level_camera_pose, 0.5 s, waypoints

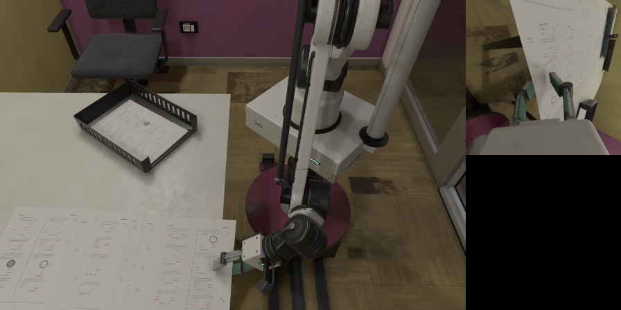R -43 863 379, -74 67 2, -67 -74 3, 28. Base. Camera 1623, -1 75 66, 100 2 0
R489716345426567502433426503028 B500500500

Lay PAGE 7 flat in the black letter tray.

R493715345426567502433426503013
